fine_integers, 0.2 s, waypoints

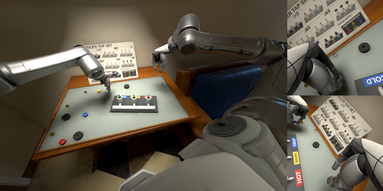R 529 -363 224, 0 0 -100, 97 26 0, 9, tips 16 33 134, 17 69 136, 7 47 80, -11 44 71. L 659 -79 103, 1 -1 -100, -96 26 -1, 3, tips 16 -36 134, 17 -63 136, 7 -48 70, -11 -45 62. Base. Camera 127 -42 507, 62 -35 -70, -49 -87 0
52887,-36302,22428,-19108,-24902,33,915,1560,3267,13430,1665,6855,13583,691,4748,7966,-1076,4370,7097,65871,-7937,10254,-19050,24980,-141,338,1610,-3575,13434,1699,-6280,13577,731,-4787,7048,-1084,-4475,6169,0,0,0

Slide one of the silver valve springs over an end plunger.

52890,-36303,22430,-19114,-24908,36,895,1531,3286,13427,1649,6917,13602,686,4753,7982,-1077,4328,7029,61773,-9578,12498,-19066,25018,-13,0,1707,-4760,13085,1888,-5066,13176,729,-4783,6835,-1083,-4617,6071,1,2,3
